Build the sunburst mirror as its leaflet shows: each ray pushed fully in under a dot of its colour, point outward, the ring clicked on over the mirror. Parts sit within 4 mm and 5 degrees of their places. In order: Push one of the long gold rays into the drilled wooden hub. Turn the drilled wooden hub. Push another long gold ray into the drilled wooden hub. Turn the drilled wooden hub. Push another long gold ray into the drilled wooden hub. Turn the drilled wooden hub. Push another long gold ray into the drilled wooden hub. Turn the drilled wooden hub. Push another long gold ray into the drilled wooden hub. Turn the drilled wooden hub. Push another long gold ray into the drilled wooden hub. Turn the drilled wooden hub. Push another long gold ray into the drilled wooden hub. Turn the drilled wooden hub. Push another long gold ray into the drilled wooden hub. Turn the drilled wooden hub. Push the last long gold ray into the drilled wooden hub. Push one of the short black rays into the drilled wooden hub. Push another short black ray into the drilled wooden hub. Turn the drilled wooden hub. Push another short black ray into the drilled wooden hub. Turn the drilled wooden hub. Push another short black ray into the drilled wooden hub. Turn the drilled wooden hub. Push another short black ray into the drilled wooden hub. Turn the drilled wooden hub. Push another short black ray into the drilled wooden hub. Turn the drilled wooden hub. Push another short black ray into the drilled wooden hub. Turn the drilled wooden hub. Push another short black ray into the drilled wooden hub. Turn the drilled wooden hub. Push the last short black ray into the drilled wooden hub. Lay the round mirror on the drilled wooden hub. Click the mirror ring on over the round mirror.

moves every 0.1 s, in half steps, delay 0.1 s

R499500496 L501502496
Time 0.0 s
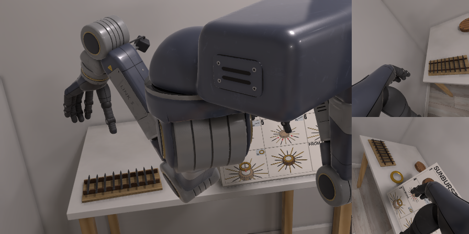C524 R549613483500600500433500574096t515488623i521606624m504606625r487607622l472604602e580629431 L448590453500600500567500426096t515512623i521394624m504394625r487393622l472396602e497604412

hold
L498498499501500502500
L496494505503502505500e492500500
L497492510504502507500e483504493
L497492516505502510500e480508490
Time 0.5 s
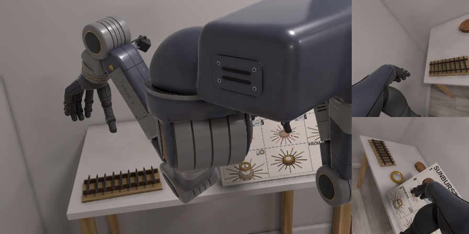C524 R549613483500600500433500574096t515488623i521606624m504606625r487607622l472604602e580629431 L447589455497600501566503425096t515512623i521394624m504394625r487393622l472396602e495605411

L500492523507504512500e476508489
L502496528506506514500e473510486
L507500531506508514500e468512480
L515506534507508512500e465512477
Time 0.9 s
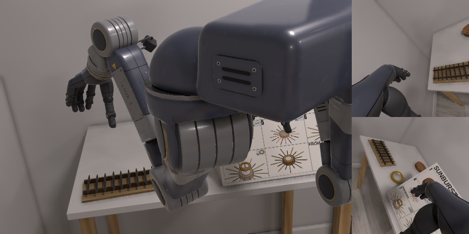C524 R549613483500600500433500574096t515488623i521606624m504606625r487607622l472604602e580629431 L448587463486599506562513423096t515512623i521394624m504394625r487393622l472396602e489608407

L521516535505510512500e464512475
L529528536504514509500e464512473
L536542533503514505500e465510469
L542554529500514500500e468510468
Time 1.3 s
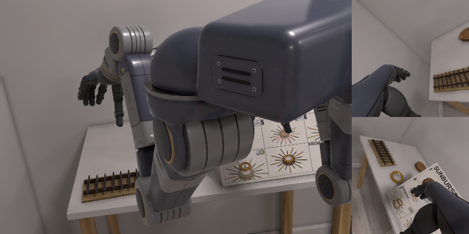C524 R549613483500600500433500574096t515488623i521606624m504606625r487607622l472604602e580629432 L454593471480597509554519418096t515512623i521394624m504394625r487393622l472396602e481612399

L547564524499516498500e469508470
L551572517497516495500e471508471
L552580509495514490500e473506471
L552582501493512488500e476502474
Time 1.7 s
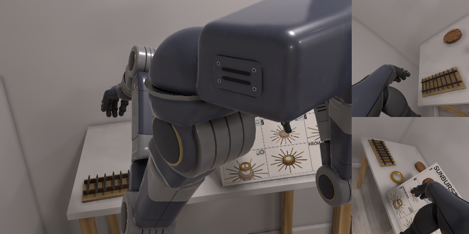C524 R549613483500600500433500574096t515488623i521606624m504606625r487607622l472604602e580629432 L465609476484598508545515412096t515512623i521394624m504394625r487393622l472396602e475615389

L552580494493510488500e481502478
L550574487493508488500e484500483
L546568484493506488500e484498489
L538558484493506488500e487496494
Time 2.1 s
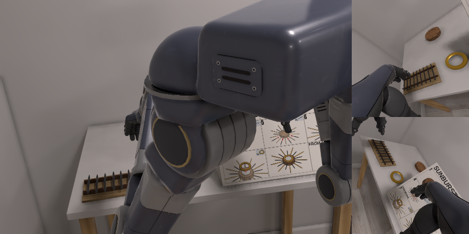C524 R549613483500600500433500574096t515488623i521606624m504606625r487607622l472604602e580629431 L475623475493600504540507409096t515512623i521394624m504394625r487393622l472396602e472618382

L529546486495504490500e489494501
L523534486496502493500e491492508
L514520489497502495500
L504508493
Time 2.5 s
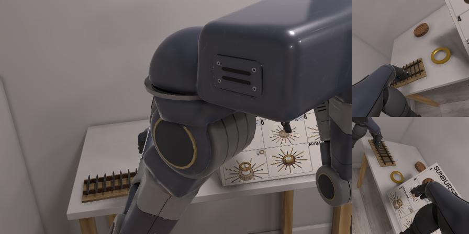C524 R549613483500600500433500574096t515488623i521606624m504606625r487607622l472604602e580629431 L482632472500600500538500408096t515512623i521394624m504394625r487393622l472396602e471618379

hold
hold
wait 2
L500502494
L500502492
